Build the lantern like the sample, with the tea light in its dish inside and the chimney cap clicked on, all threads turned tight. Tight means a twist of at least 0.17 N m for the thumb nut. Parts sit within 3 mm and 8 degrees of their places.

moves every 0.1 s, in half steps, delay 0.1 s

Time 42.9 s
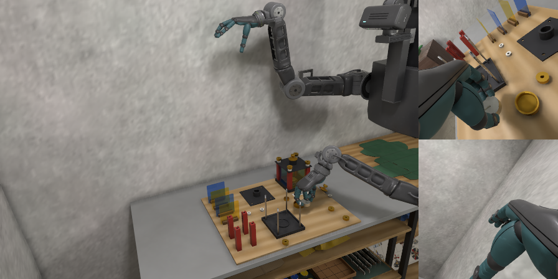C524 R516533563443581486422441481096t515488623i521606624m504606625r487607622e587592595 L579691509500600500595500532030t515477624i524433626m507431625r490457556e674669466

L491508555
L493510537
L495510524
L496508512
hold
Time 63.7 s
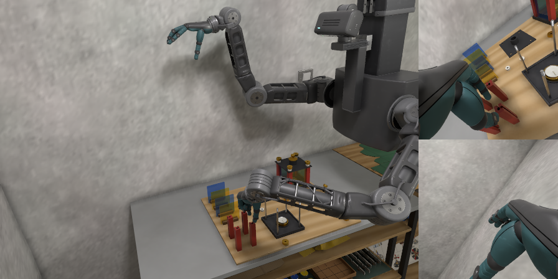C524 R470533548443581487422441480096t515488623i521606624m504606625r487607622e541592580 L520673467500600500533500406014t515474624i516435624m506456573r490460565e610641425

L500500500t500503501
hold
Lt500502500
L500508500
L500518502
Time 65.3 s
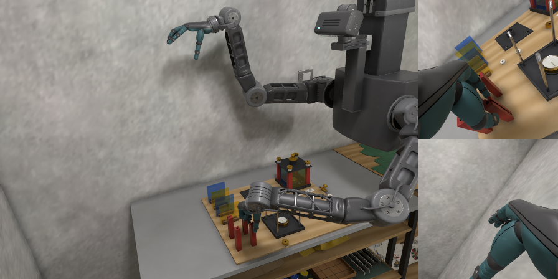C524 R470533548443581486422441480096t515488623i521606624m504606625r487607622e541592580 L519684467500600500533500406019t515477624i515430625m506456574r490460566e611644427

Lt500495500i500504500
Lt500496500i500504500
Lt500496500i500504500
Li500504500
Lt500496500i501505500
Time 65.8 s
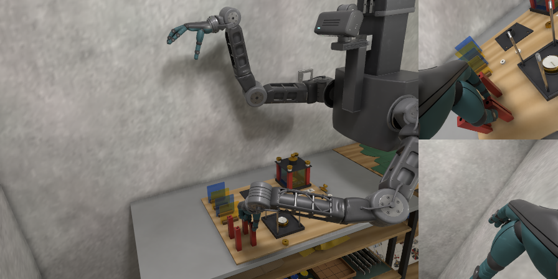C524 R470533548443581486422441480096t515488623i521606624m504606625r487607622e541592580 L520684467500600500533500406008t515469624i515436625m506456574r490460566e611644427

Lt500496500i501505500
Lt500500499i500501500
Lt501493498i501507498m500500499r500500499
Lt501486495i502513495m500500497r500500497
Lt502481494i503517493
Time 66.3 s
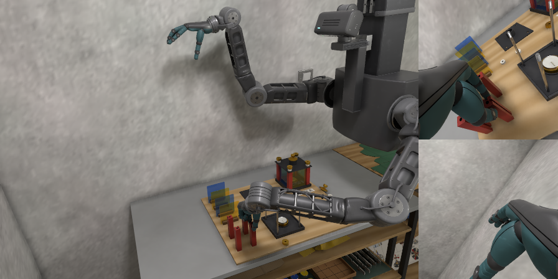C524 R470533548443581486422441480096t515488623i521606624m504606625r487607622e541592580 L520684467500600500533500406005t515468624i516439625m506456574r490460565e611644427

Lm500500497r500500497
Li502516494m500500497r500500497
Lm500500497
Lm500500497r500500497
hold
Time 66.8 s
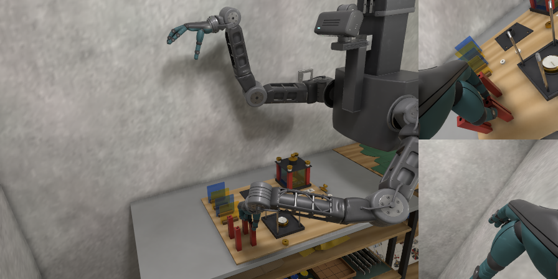C524 R470533548443581486422441480096t515488623i521606624m504606625r487607622e541592580 L520684467500600500533500406004t515467624i516440625m507456569r490460560e611644427

L500494500m500500497r500499497
L500484500e497488492
L498464500
L498444498m500500497r500499498
L502426500
L508414503
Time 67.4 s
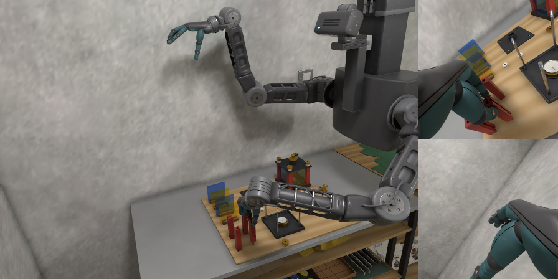C524 R470533548443581486422441480096t515488623i521606624m504606625r487607622e541592580 L519677467500600500533500406004t515467624i516440625m507456566r490458557e610641425

L517410506m500499498r500499499
L531416510
L548426516
L566436523
L574448524
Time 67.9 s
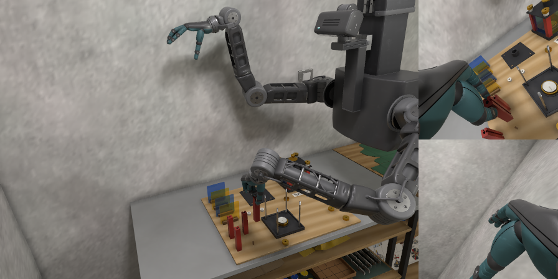C524 R470533548443581486422441480096t515488623i521606624m504606625r487607622e541592580 L526655470500600500533500406005t515467624i516440625m507455562r490457555e611636421

L574460524500502500500
L562474520
L546492516
L529504510
L515512506
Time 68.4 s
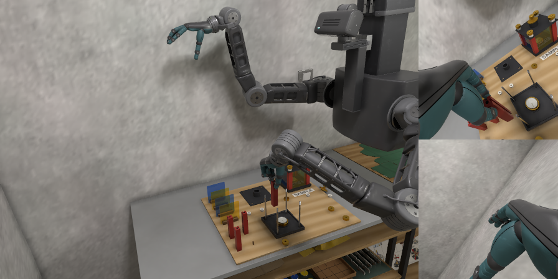C524 R470533548443581486422441480096t515488623i521606624m504606625r487607622e541592580 L543647475499600500532500405005t515467624i516440625m507455562r490457555e618638415

L504514502
hold
hold
hold
hold
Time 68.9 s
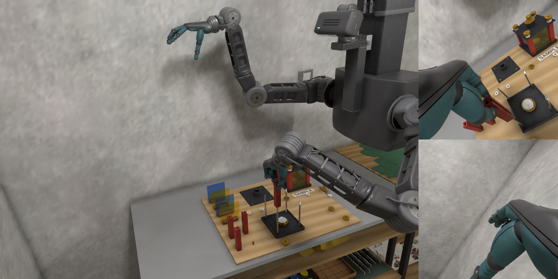C524 R470533548443581486422441480096t515488623i521606624m504606625r487607622e541592580 L544649476500600500532500405005t515467624i516440625m507455562r490457555e620639415

L500500500502502498500
L500502500
L500504500500504498500
L500506502
L500510502500504500500
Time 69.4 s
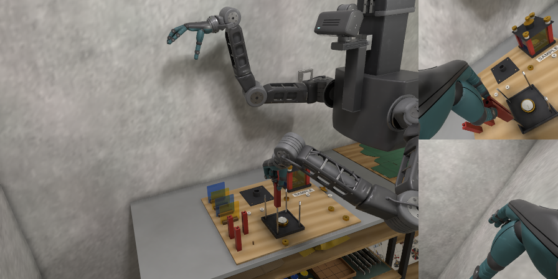C524 R470533548443581486422441480096t515488623i521606624m504606625r487607622e541592580 L545649476501600501531500405005t515467624i516440625m507455562r490457555e620639415

L500514500
L500516500
L500512500
L500506500
L500502500
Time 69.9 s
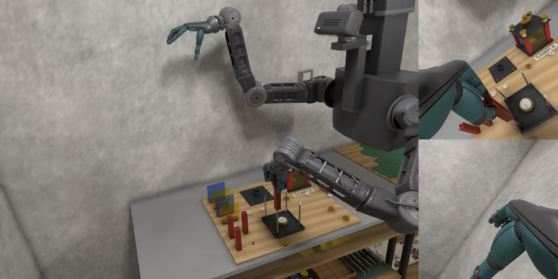C524 R470533548443581486422441480096t515488623i521606624m504606625r487607622e541592580 L545653476501600501529501404005t515467624i516440625m507455562r490457555e620640415

hold
hold
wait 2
L500506500
L500512500
L500516500
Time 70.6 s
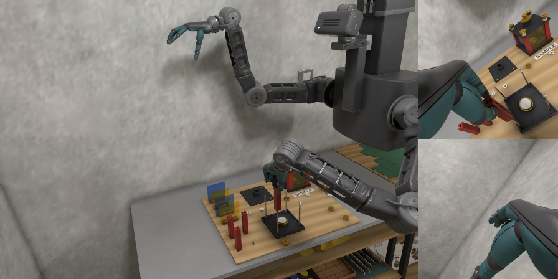C524 R470533548443581486422441480096t515488623i521606624m504606625r487607622e541592580 L544654477501600501529500404005t515467624i516440625m507455562r490457555e621641415

L500514500
hold
L500502500
L500500500
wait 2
L500506500
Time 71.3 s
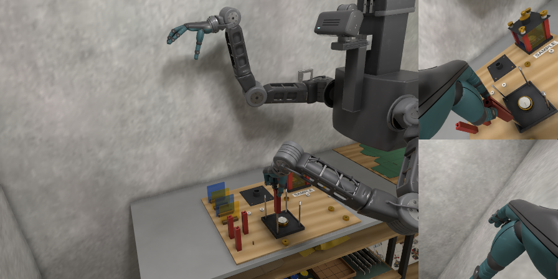C524 R470533548443581486422441480096t515488623i521606624m504606625r487607622e541592580 L545656477501600501529500404005t515467624i516440625m507455562r490457555e622642415

L500514500
L500526500
L500536500
L500550500
L500560500
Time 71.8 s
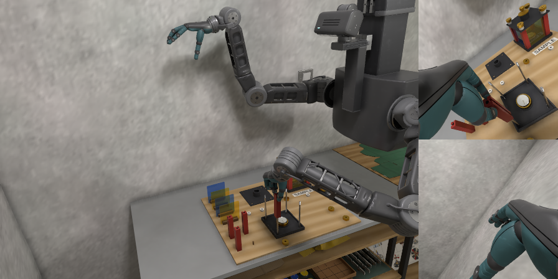C524 R470533548443581486422441480096t515488623i521606624m504606625r487607622e541592580 L545662477501600501529500404005t515467624i516440625m507455562r490457555e623643416

L500566500
L500566500
L500558500
L500544500
L500528500
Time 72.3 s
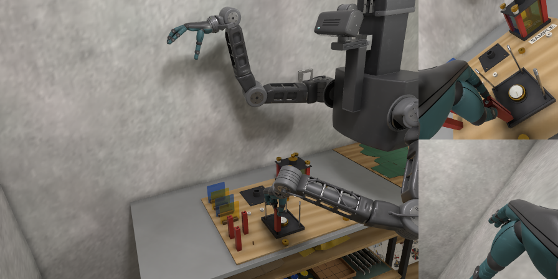C524 R470533548443581486422441480096t515488623i521606624m504606625r487607622e541592580 L545679476501600501529500404005t515467624i516440625m507455562r490457555e627648417

L500514500
L500506500
hold
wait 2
L500500500500498500500
hold
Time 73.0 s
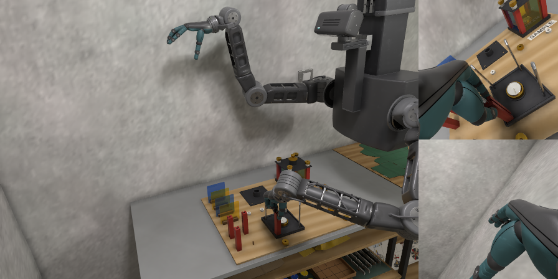C524 R470533548443581486422441480096t515488623i521606624m504606625r487607622e541592580 L544682477501600501529500404005t515467624i516440625m507455562r490457555e628650418

L500502500
Lt501486496i502512496
L500502500t501495499i501504499
Lt500501500i500499500
Lt500503500i500497500
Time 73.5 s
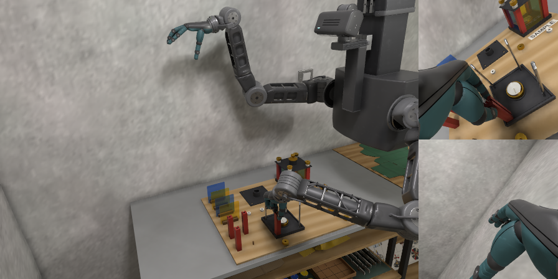C524 R470533548443581486422441480096t515488623i521606624m504606625r487607622e541592580 L544682477501600501530500405006t515467624i516439625m507455562r490457555e629650418

Lt500505500i500496500
Lt500509500i500492500m500501505r500502504
Lt500507500m500501506r500501505
Lm500500507r500501505
Lm500500506r500501506
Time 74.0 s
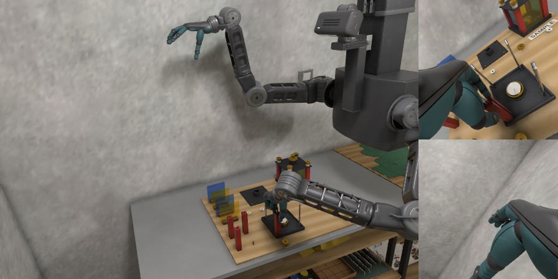C524 R470533548443581486422441480096t515488623i521606624m504606625r487607622e541592580 L544682477501600501530500405018t515476624i516430625m507456567r490458559e629650418

Lm499500505r500501505
Lm499501504r500501504
Lm500500502r500500502
Lm500500502
Li499501500m500500501r500500501
hold
L500498500
L500490500
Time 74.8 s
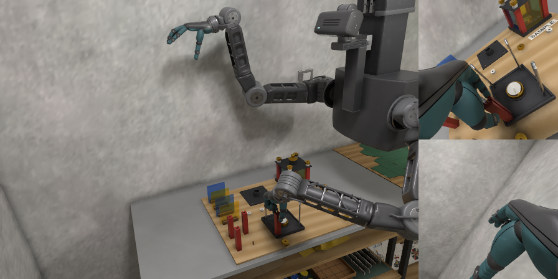C524 R470533548443581486422441480096t515488623i521606624m504606625r487607622e541592580 L544682477501600501530500405019t515477624i515429625m506456574r490460566e629650418

L500478500
L500460500
L500444500
L496430499
L490428501
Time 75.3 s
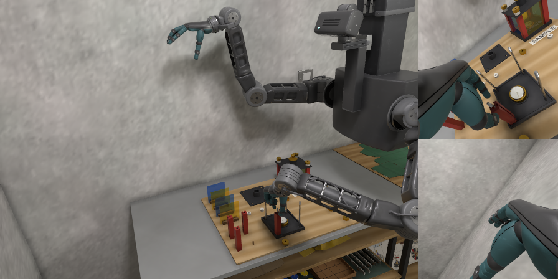C524 R470533548443581486422441480096t515488623i521606624m504606625r487607622e541592580 L545674477501600501530501405019t515477624i515430625m506457574r490460566e627648417

L475442507500498500500
L462464511
L446494515
L431516515
L421532518500498500500
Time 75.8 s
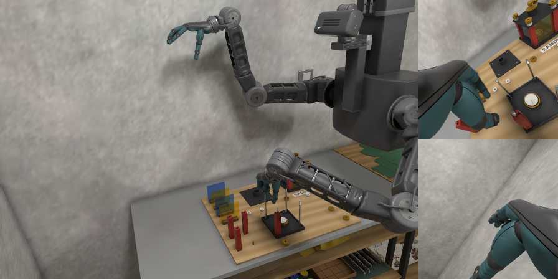C524 R470533548443581487422441481096t515488623i521606624m504606625r487607622e541592580 L537662478501600501531500405019t515477624i515430625m506457574r490460566e617643420

L421538520500498502500
L429538517
L442530513
L459520509
L473514507500498502500
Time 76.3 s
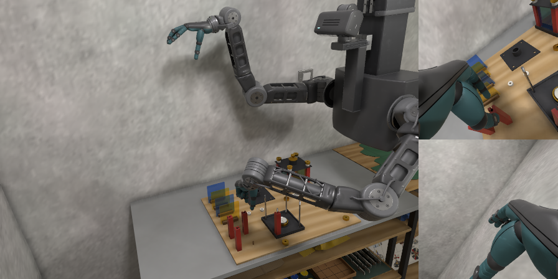C524 R470533548443581487422441480096t515488623i521606624m504606625r487607622e541592580 L518671482501600501531501405019t515477624i515430625m506457574r490460566e605641431

L488508502
hold
hold
hold
L500508502
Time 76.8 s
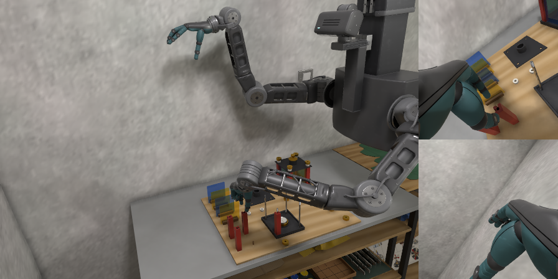C524 R470533548443581486422441480096t515488623i521606624m504606625r487607622e541592580 L514673483500600501532501405019t515477624i515430625m506457574r490460566e603640434

L498518502498500500500
L498532504
L498540504
L500540502500498500500
L500534502
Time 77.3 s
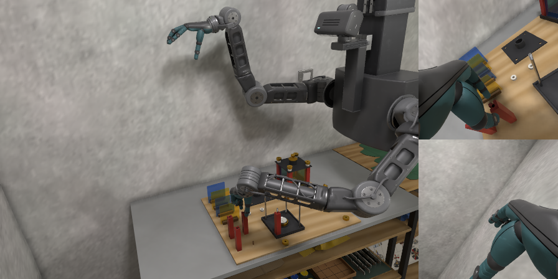C524 R470533548443581487422441480096t515488623i521606624m504606625r487607622e541592580 L514680484500600500532500405019t515477624i515430625m506457574r490460566e603642435

L500522500
L500512500
hold
hold
Lt500496500i500505500
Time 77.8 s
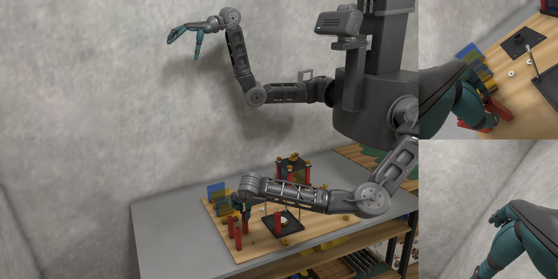C524 R470533548443581486422441480096t515488623i521606624m504606625r487607622e541592580 L514684484500600500533500406019t515477624i515430625m506457574r490460566e604643436

hold
Lt500496500i500505500
Lt499496500i500505500
Li500505500
Lt500496500i501505500
Lt500496500i500505500
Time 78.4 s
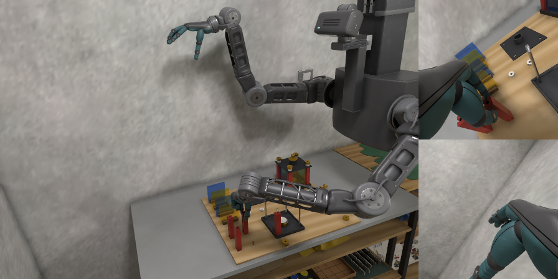C524 R470533548443581486422441480096t515488623i521606624m504606625r487607622e541592580 L514684484500600500533500406009t515471624i515437626m506457574r490460566e604643436

Lt500496500i500505500
Lt500498500i500504499
Lt501491497i502511496m500500498r500500498
Lt502484494i503517493m500500497r500500497
Lt502481493i503517493
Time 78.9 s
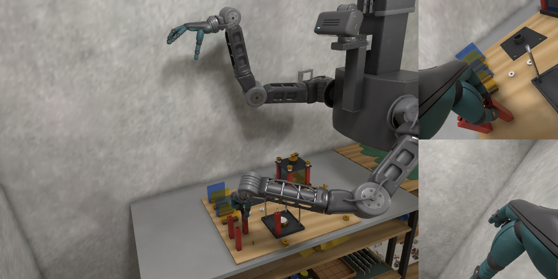C524 R470533548443581486422441480096t515488623i521606624m504606625r487607622e541592580 L514684484500600500533500406006t515469625i516440626m506456574r490460566e604643436

Lt502480494i503517494m500500497r500500497
L500500500t502481494m500500497r500500497
Lm500500497
Li503518493m500500497r500500497
hold
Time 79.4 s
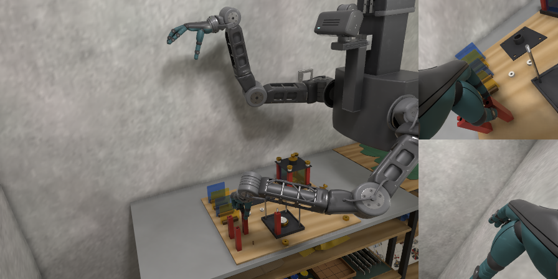C524 R470533548443581486422441480096t515488623i521606624m504606625r487607622e541592580 L514684484500600500533500406004t515468624i516441626m506456569r490459561e604643436

L500498500m500500497r500499497
L500488500
L500474500m500500497r500499498
L500454500e492480487
L500434500
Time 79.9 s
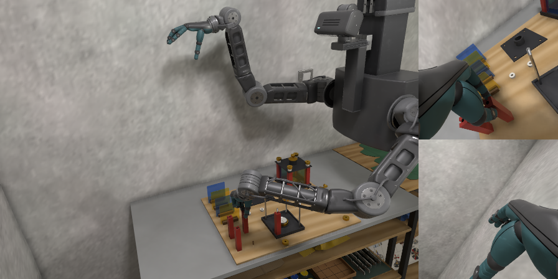C524 R470533548443581487422441480096t515488623i521606624m504606625r487607622e541592580 L514682484500600500533500406004t515468624i517441626m506456565r490458557e604643436

L498414498498496500500m500499498r500499499
L500402498500492500500
L502400500500486500500
L506408503500480500500
L511424507500472500500
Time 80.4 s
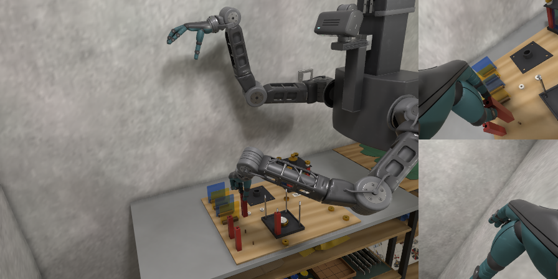C524 R470533548443581486422441480096t515488623i521606624m504606625r487607622e541592580 L514660484500600499538500408005t515468624i517441626m506455563r490457556e601636432

L519444510500466500500
L530466514500464500500
L536482517502462500500
L540494519502462498500
L542500522500464498500
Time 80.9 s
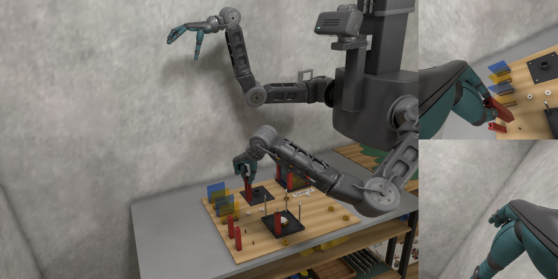C524 R470533548443581486422441480096t515488623i521606624m504606625r487607622e541592580 L520647487499600499564500423005t515468624i517441626m506455563r490457556e604635427

L544500522500464498500
L544500522500462500500
L542498522500462500500
L542500522500464500500
L542500522500464498500
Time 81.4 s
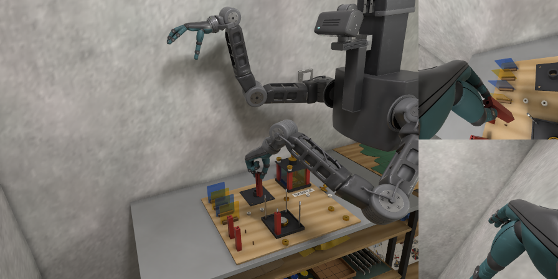C524 R470533548443581486422441480096t515488623i521606624m504606625r487607622e541592580 L531646492500600499586500449005t515468624i517441626m506455563r490457556e609640425

L542500522500464498500t503482494
L542498522500464500500
L542500522498464500500
L542500520500462500500e490506517
L542498522500462500500e487504521
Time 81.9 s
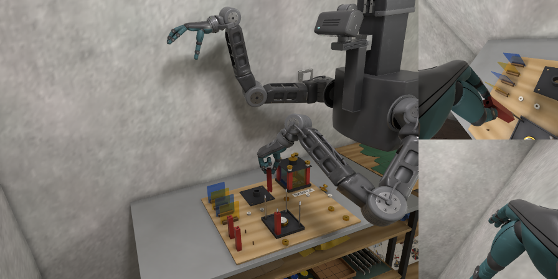C524 R470533548443581486422441480096t515488623i521606624m504606625r487607622e541592580 L542646498500600499598500480005t515468624i517441626m506455563r490457556e610643427

L542498522500464498500
L542498522500464498500
L542502522500464500500e477492523
L540502521498466500500e464454499
L532506516498470498500e456420480
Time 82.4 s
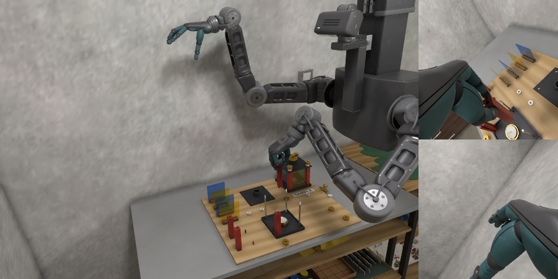C524 R470533548443581487422441480096t515488623i521606624m504606625r487607622e541592580 L553646504500600500599500513005t515468624i517441626m506455563r490457556e606644434

L525508511500476498500e462418479
L517510506500484500500e477446487
L512508504500492500500e491474495
L506506503500496498500e496490499
hold
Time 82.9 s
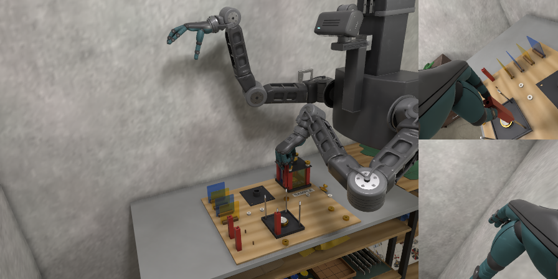C524 R470533548443581487422441480096t515488623i521606624m504606625r487607622e541592580 L559648507500600499595500532005t515468624i517441626m506455563r490457556e598629430

hold
hold
Le499492496
L500500500500500502500
L500500498499500504500e497482490
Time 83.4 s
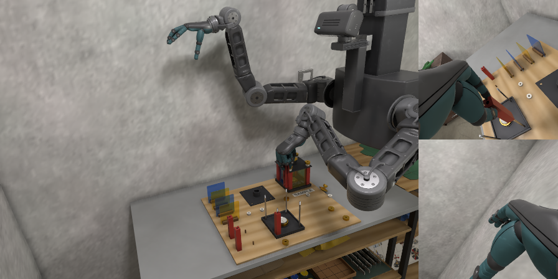C524 R470533548443581486422441480096t515488623i521606624m504606625r487607622e541592580 L559649507501600499595499532005t515468624i517441626m506455563r490457556e598628430

L501502496e498478488
L501506496500500502500e500480488
L500512498500500502500e501486490
L502514500e499484492
L502514500e499486492
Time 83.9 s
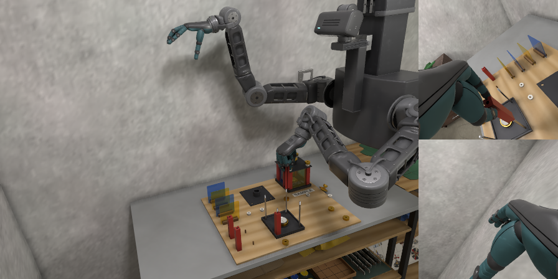C524 R470532548443581486422441480096t515488623i521606624m504606625r487607622e541592580 L559650506499600499595502533005t515468624i517441626m506455563r490457556e598623427

L500510500e499486494
L498506500e499486494
Le499490496
L500502500
hold
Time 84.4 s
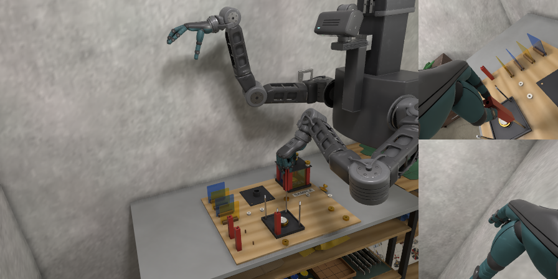C524 R470533548443581486422441480096t515488623i521606624m504606625r487607622e541592580 L559653506498600499595502532005t515468624i517441626m506455563r490457556e597620426

Lt504482494
hold
hold
L500506500e501496494
L500512500e499488496
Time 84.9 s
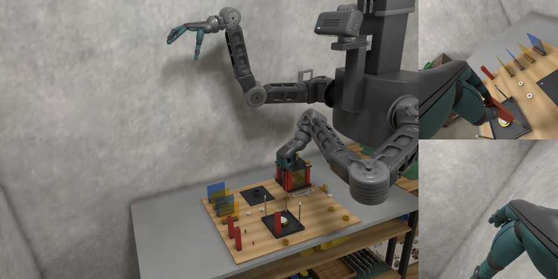C524 R470533548443581486422441480096t515488623i521606624m504606625r487607622e541592580 L559653507499600499595502532005t517468624i517441626m506455563r490457556e597620426

L500514500e499486492
L500512500e499486496
L500508500e499488496
L500504500e501498496
Lt501482494e500502500
